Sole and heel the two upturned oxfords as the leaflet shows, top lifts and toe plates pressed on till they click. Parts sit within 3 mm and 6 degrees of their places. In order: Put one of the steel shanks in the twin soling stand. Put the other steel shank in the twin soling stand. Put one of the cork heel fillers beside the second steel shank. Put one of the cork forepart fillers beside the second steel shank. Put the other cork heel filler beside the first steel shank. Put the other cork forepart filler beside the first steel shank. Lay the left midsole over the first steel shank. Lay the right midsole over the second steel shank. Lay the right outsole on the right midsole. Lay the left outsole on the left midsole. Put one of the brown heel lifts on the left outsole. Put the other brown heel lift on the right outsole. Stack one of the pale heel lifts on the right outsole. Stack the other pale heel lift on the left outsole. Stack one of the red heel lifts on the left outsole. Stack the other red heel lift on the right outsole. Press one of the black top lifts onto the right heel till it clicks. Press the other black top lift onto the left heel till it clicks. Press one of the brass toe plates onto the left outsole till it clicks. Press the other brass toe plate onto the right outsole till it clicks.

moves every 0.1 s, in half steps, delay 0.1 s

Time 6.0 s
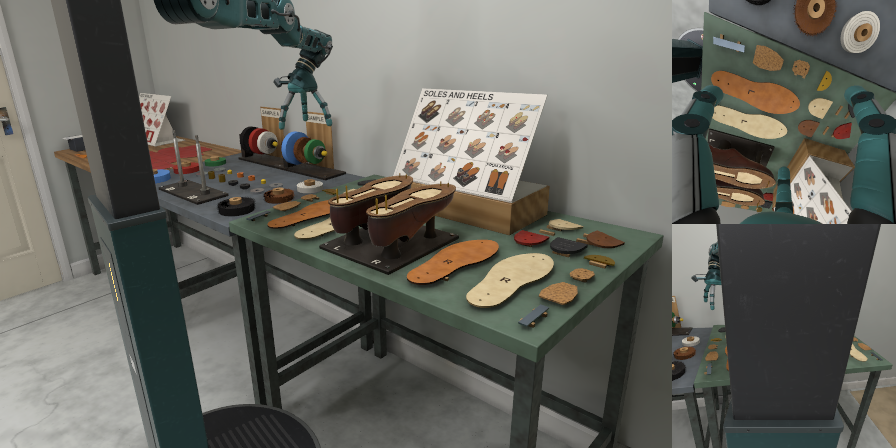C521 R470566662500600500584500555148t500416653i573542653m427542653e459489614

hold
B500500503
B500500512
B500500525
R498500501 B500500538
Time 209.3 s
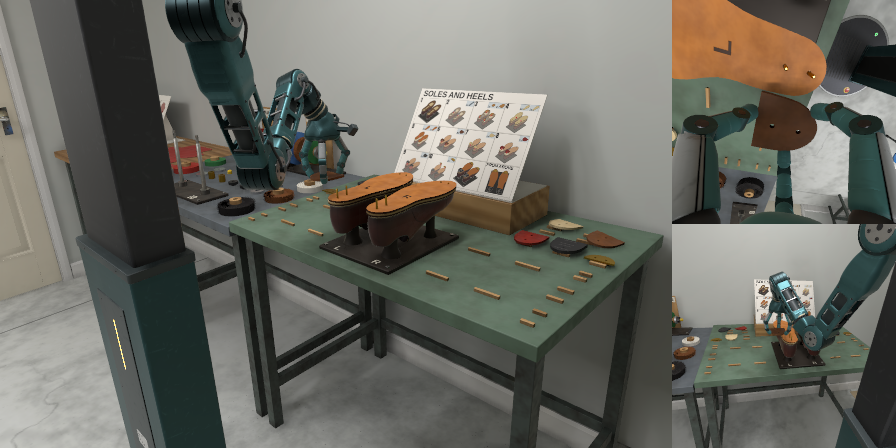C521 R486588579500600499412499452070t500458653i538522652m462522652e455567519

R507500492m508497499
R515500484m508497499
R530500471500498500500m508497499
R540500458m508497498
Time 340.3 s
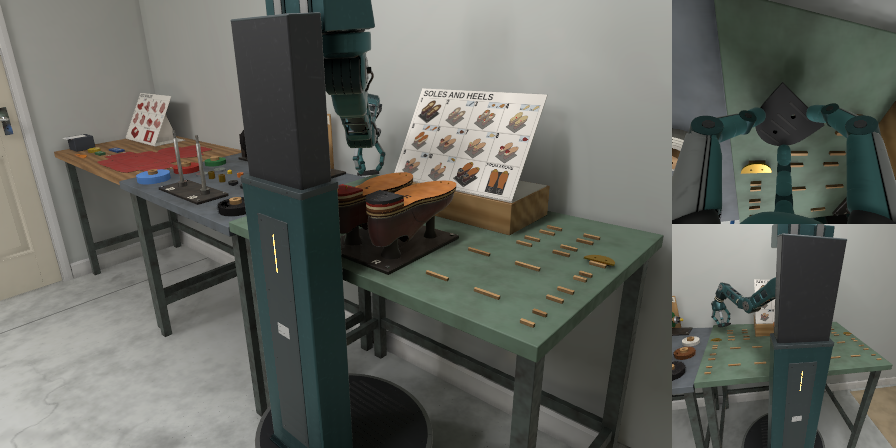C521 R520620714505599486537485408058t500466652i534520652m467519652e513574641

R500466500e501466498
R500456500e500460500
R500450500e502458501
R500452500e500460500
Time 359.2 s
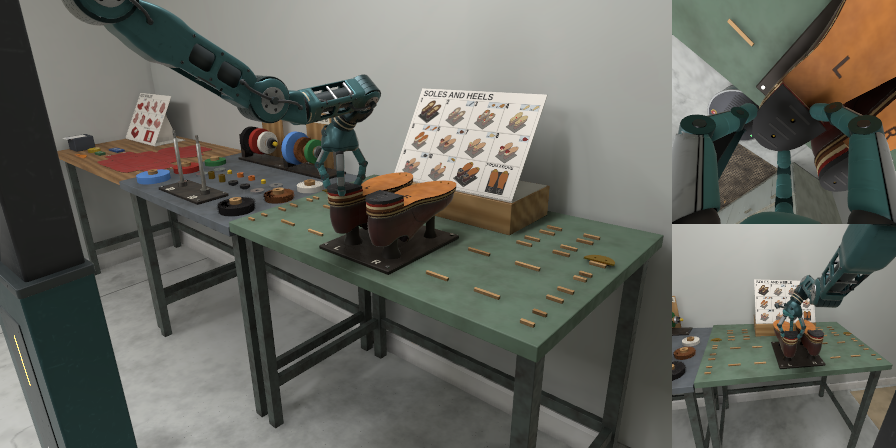C521 R497593567500600500585500447070t500457652i537522652m463522653e459531519

Rt500505499
R500494500i493496498m507496498
hold
hold
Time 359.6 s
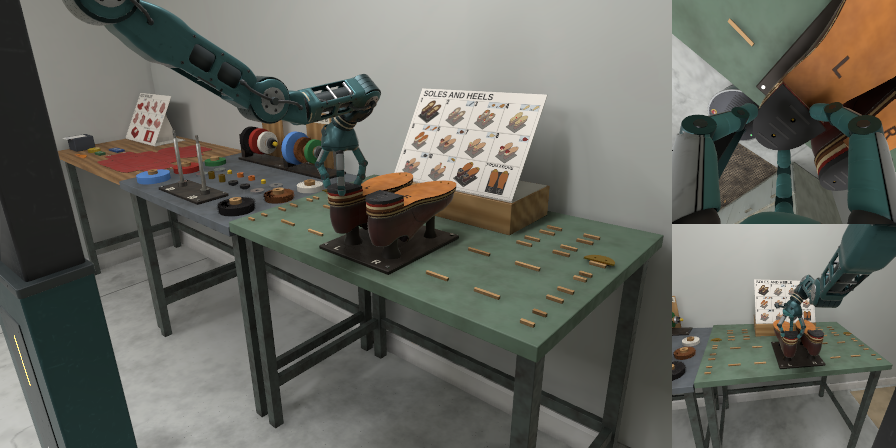C521 R497592567499600500585500447070t500457652i537522652m463522653e459531519

Rt500504499i495497499m506497499
Rt500501500i498499500m502499500
Rt500499500i501500500m499500500
Rt500499500i501501500m499501500
Rt500498500i502501500m498501500
Rt500497500i502501500m498501500
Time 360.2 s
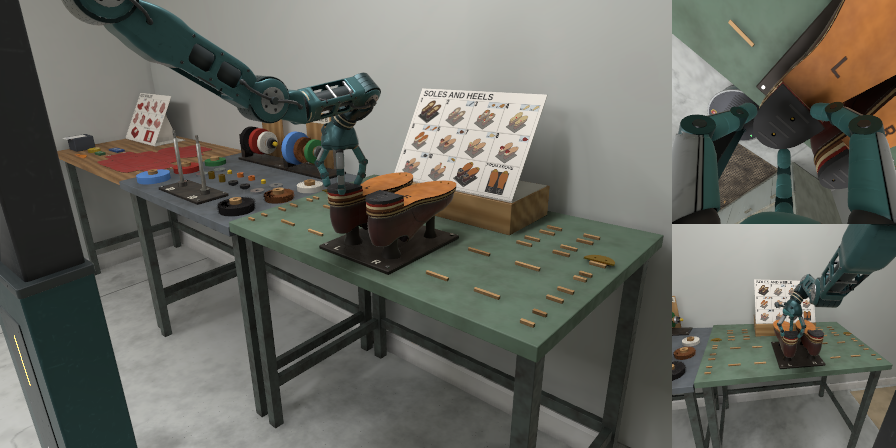C521 R497592567500600500585500447073t500455652i538522652m461522653e459531519

Rt500494500i505503500m495503500
Rt500493500i506504500m494503500
Rt500495500
hold
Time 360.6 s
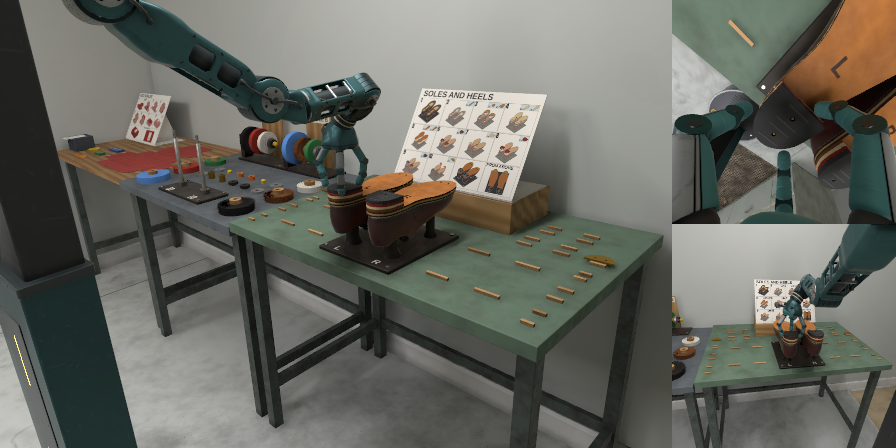C521 R497592567500600500585500447086t500448652i544525653m456526653e459531519

hold
hold
R500496500503500497500
R500492500506500494500
R499484498512500487500
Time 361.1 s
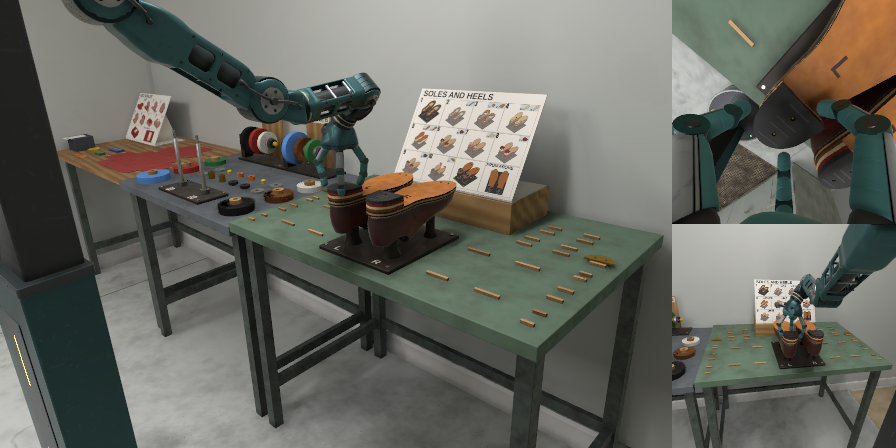C521 R497591567500600501585500447088t500448652i545526652m455526653e458532518

R499478498515500484500
R497480497513500485500
R498486499509500490500
R498494499
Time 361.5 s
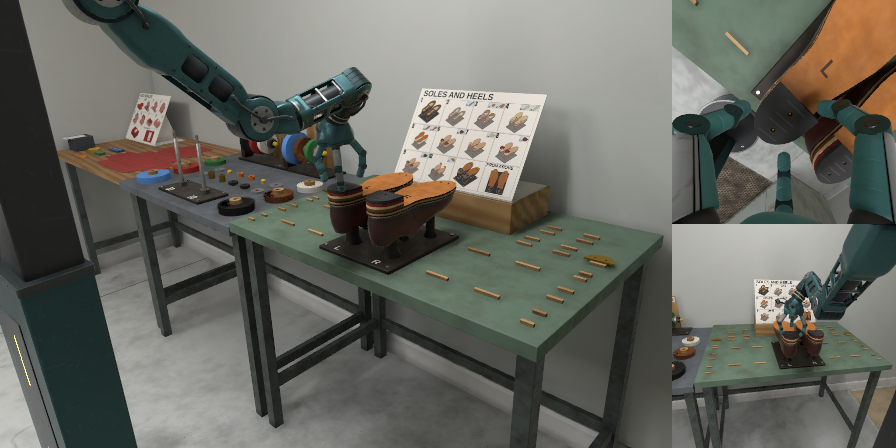C521 R497588567510599510585496447088t500448652i545526652m455526653e453540514

hold
hold
hold
hold
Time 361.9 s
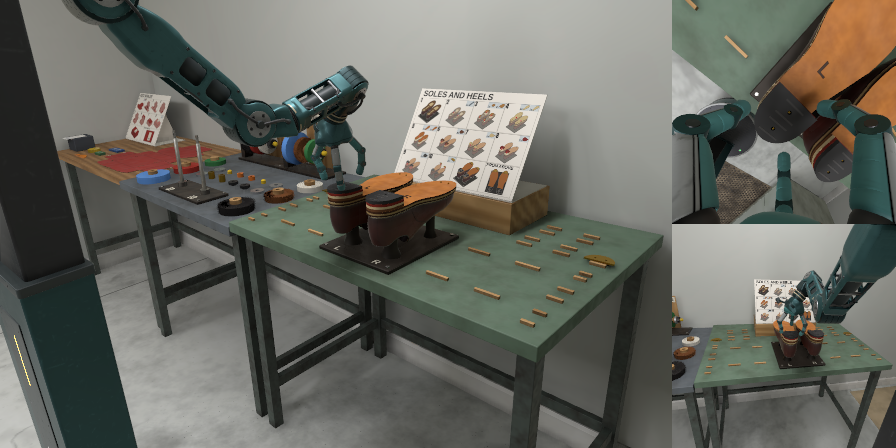C521 R497587567512599512584496447088t500448652i545526652m455526653e452541513

Rt500498500i502501500m498501500
Rt500490502i508505502m492505501
Rt500483503i518510502m482510502
Rt500473500i524514500m476514500
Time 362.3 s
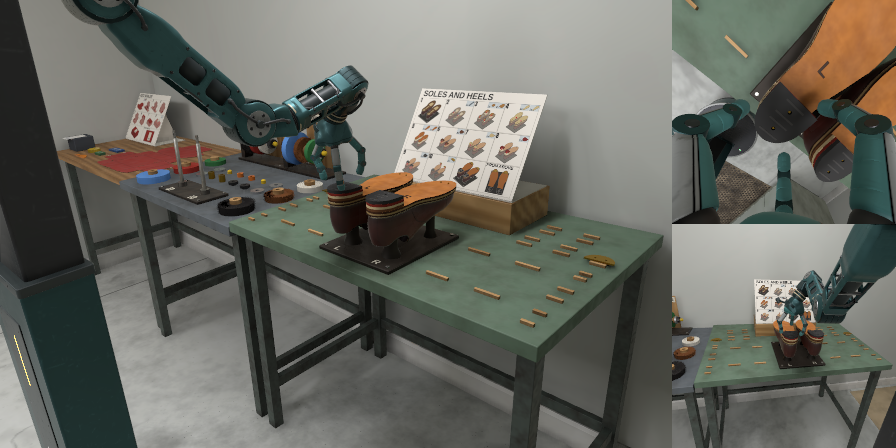C521 R497587567512599512584496447099t500442654i550529654m450529654e452541513

Rt500480499i520512498m480512498
Rt500484497
hold
Rt500497499
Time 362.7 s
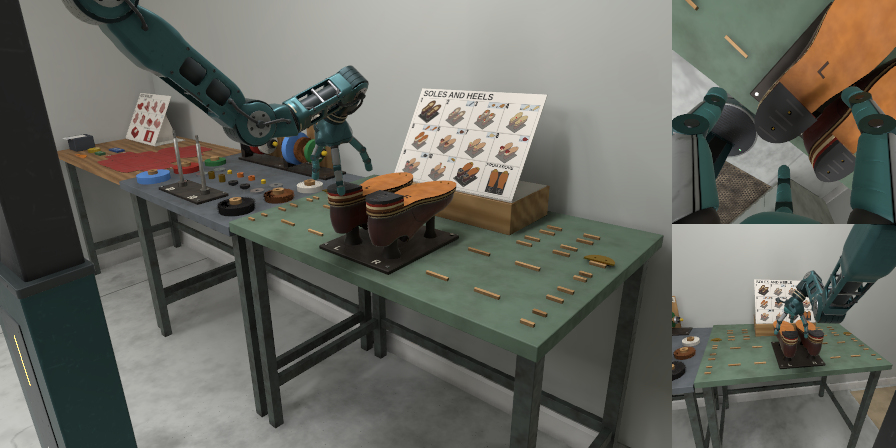C521 R497587567512599512584496447148t500418653i571541653m429541653e452541513

hold
R499496502t500510500i497498500m504498500
R497486503501502498500t500514500i492495500m509495500
R486476510502504499500i490494500m510494500
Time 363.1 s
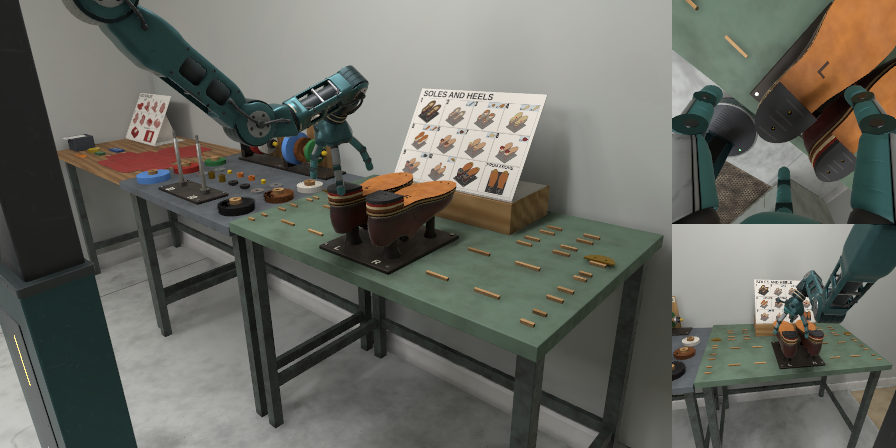C521 R497587567512599512584496447148t500417653i572542653m428542652e452541513

R463472531502508499500t500508500i490494500m510494500
R440476551501512502500t500505500i491495500m510494500
R424484564498516506500t500504500i490494500m510494500
R414494570496520507500t500505500i490494500m510494500
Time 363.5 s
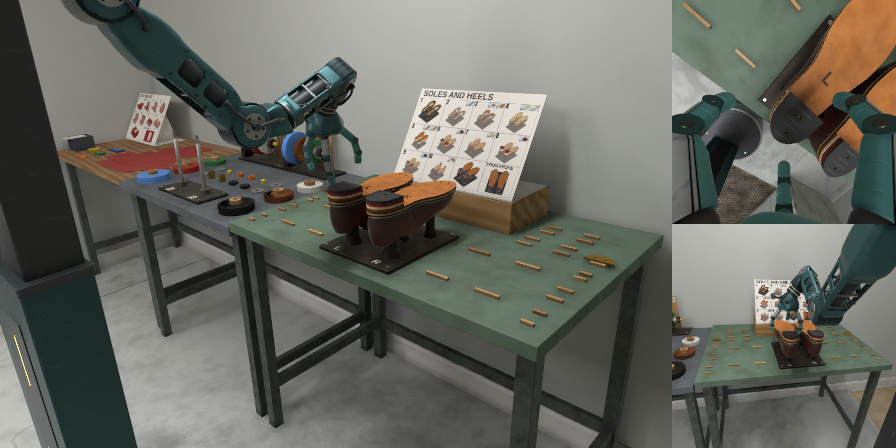C521 R488581575513598512580497441118t500432653i558534653m442533653e446543517

R407500565496520507500t500506500i490494500m510494500
R404504560496520505500t500507500i490494500m510494500
R401510555499520504500t500508500i490494500m510494500
R401516551499520504500t500508500i490494499m510494498
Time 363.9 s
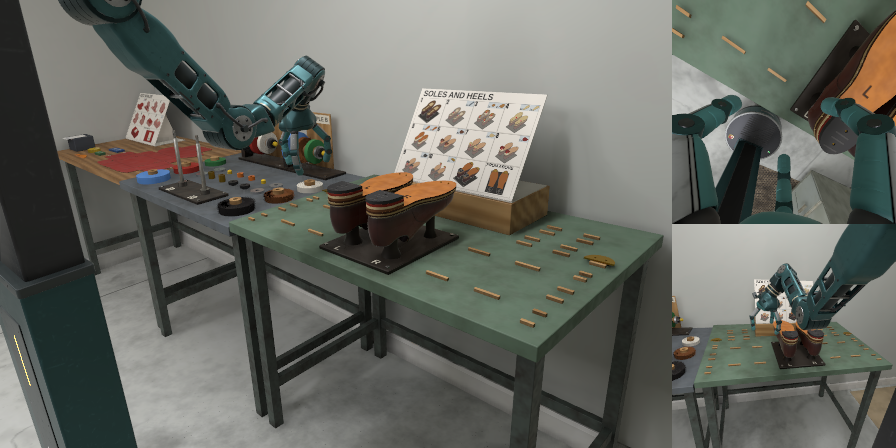C521 R471581587510599507572498431098t500438653i548528653m453527653e438544521

R399526544499520504500t500509500i490494494m510494493
R400534538499518504500t500509500i490494490m510494489
R400542532498518506500t500509500i489494485m510494486
R403546529501518504500t500512494i496498493m504498493
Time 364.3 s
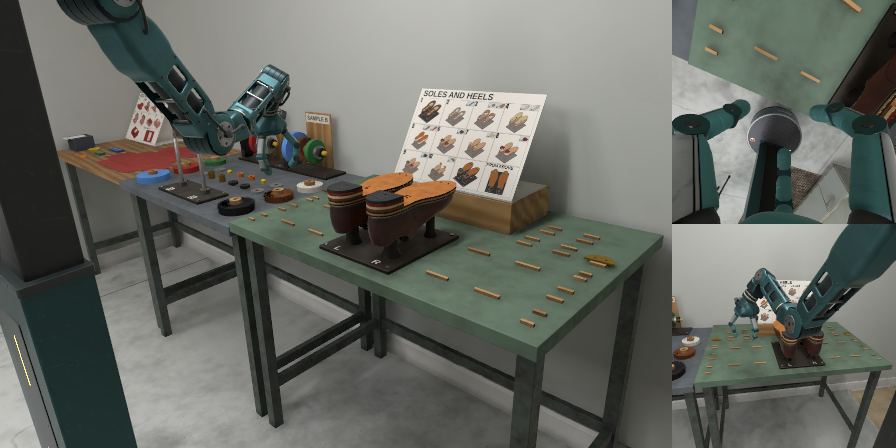C521 R447587597508600504560499420067t500450653i533519645m468519644e424549524

R403550524501518504500t500512490i497498494m503498495
R402554520499518504500t500512487
R404556514499518504500t500509492i497498497m503499497
R405558510499516504500t500511498i488493493m511494493
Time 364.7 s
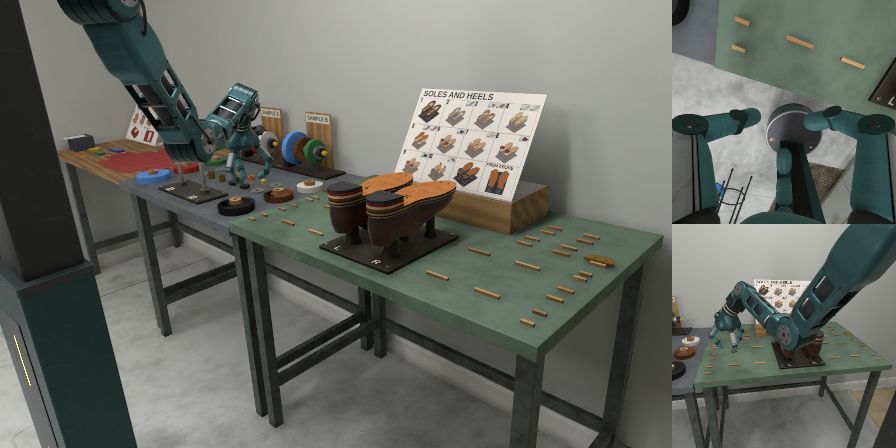C521 R426598603505600502549499413050t500465641i528516637m472516637e414552522

R406560507499516504500t500497503i500500499m500500499
R407562503501516504500t500498498
R408566499501516504500t500497495
R411564496499516504500m497502502
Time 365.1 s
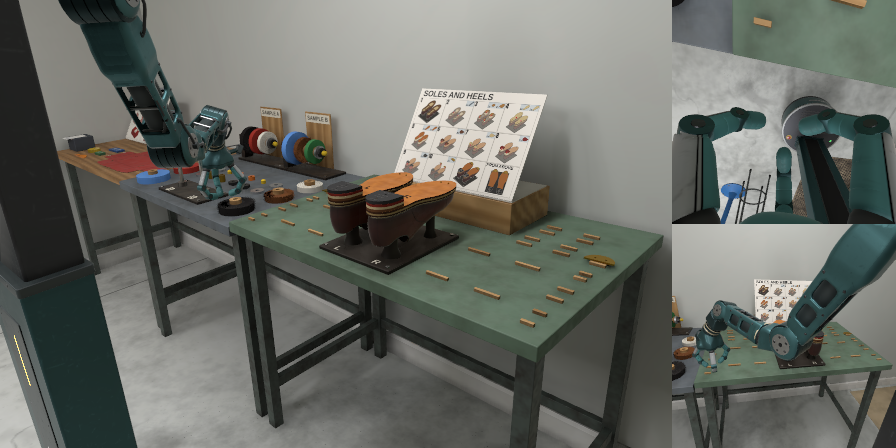C521 R408609604503600501539500408044t500467642i525514635m475514635e408553521

R418560494499516502500
R429554493501512502500
R450540493501508502500
R472524496499506502500
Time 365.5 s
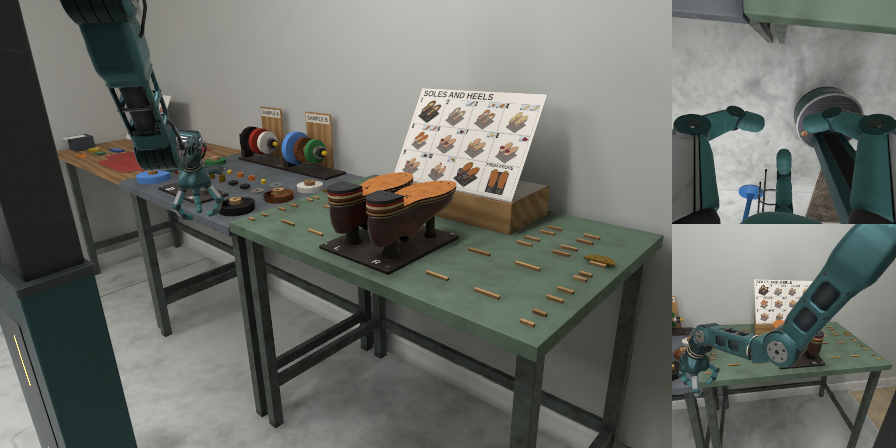C521 R389624603501600500528500404048t500467636i528516636m472516637e399553521

R490508499
R498502499
hold
hold
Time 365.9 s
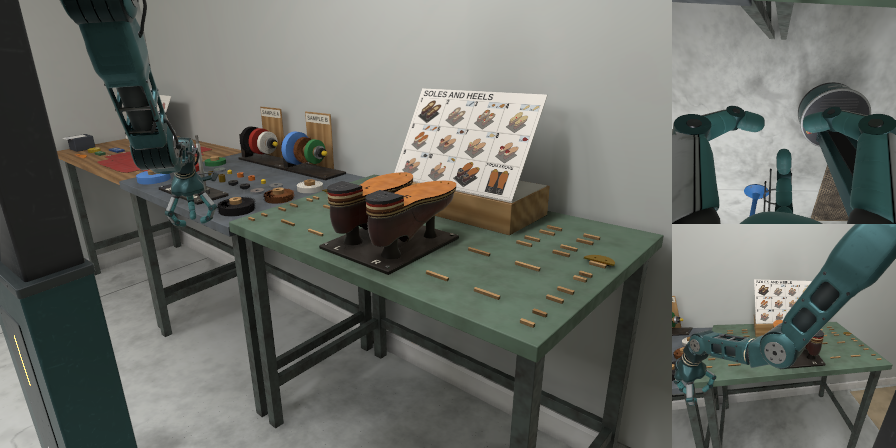C521 R387626602500600500526500404048t500467636i528516636m472516637e399553521

B501500500
B506500500
B514500500
B523500499
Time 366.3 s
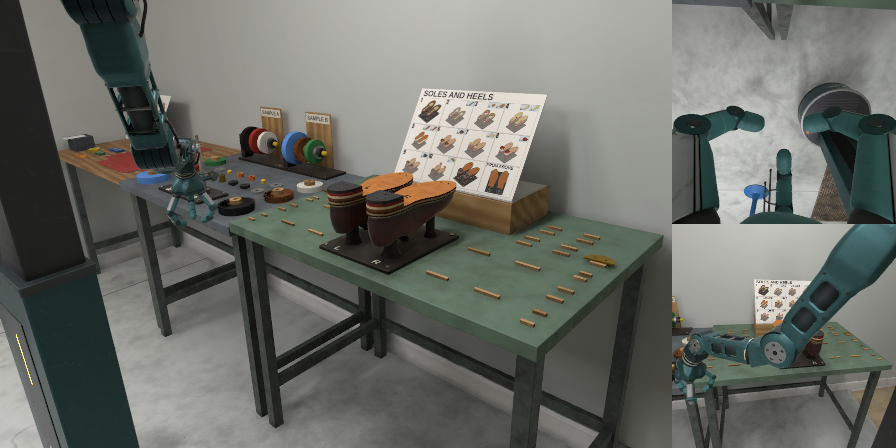C521 R388625603500600500527500404048t500467636i528516636m472516637e399553522

B531500498
B539500497
B547500497
B554500496
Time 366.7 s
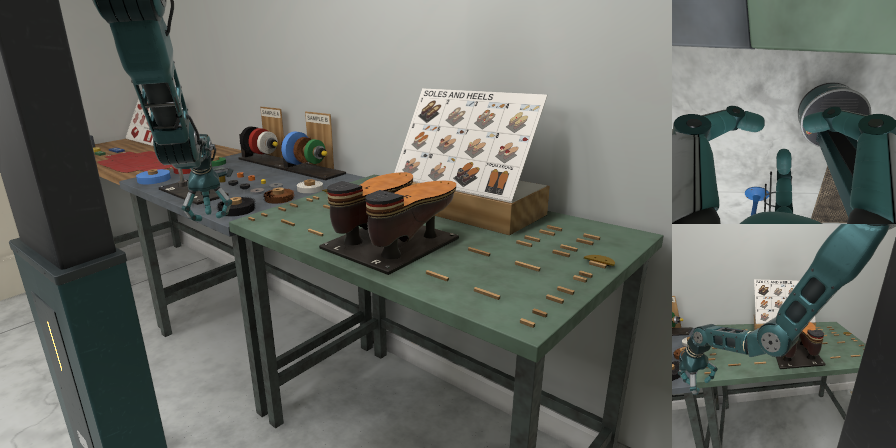C521 R398626613500600500526500403048t500467636i528516636m472516637e408553531

B559500496
B563500496
B567500496
B571500496
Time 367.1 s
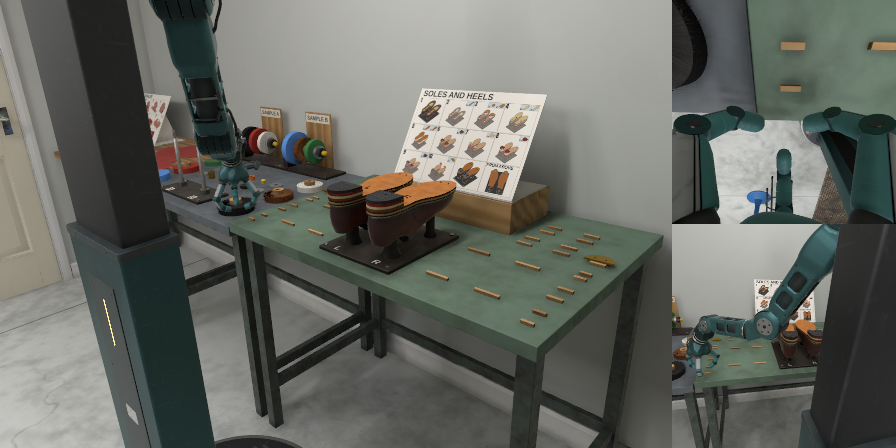C521 R420626634500600500525500403048t500467636i528516636m472516637e431553553

B572500496
B572499496
B572499495
B570500497
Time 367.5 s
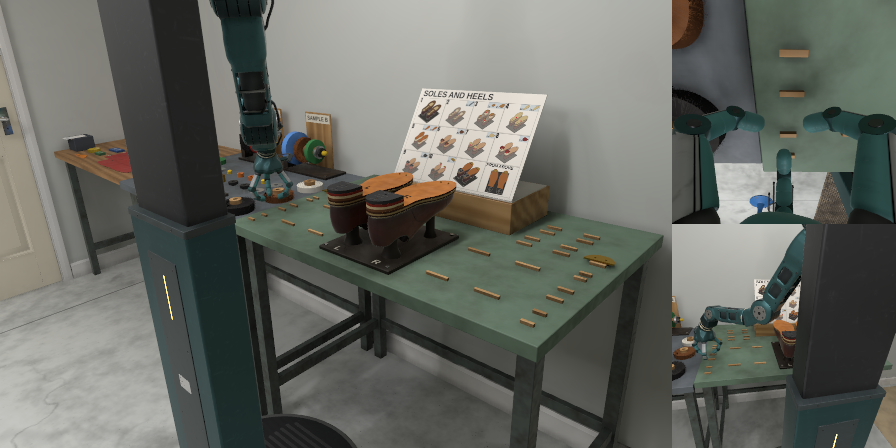C521 R444626656500600500524500403048t500467636i528516636m472516637e453553575

B567500498
B563500497
B559500496
B553500497
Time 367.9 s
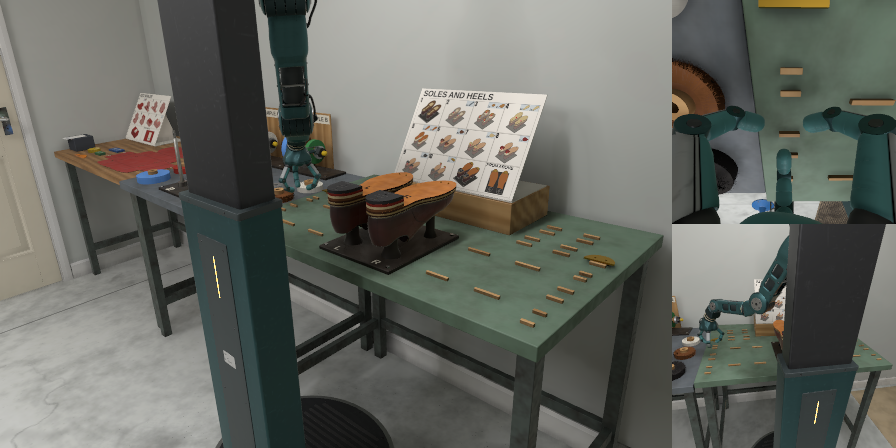C521 R465626675500600500523500403048t500467636i528516636m472516637e473553594

B546500497
B539500498
B531500498
B523500498
